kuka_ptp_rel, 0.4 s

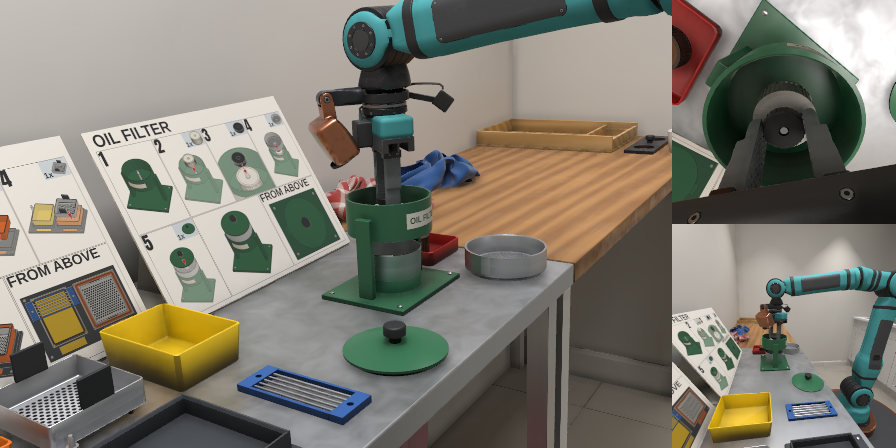R joints 5 -11 110 0 80 -56, 541 -46 143, 0 0 -100, -77 64 0, 32. Camera -23 837 401, 58 -77 -27, -81 -58 -6

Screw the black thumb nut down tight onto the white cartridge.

PTP_REL {A1 -0.08, A2 0.11, A3 -0.07, A4 -0.16, A5 0.19, A6 47.74}
GRIP(0.0)
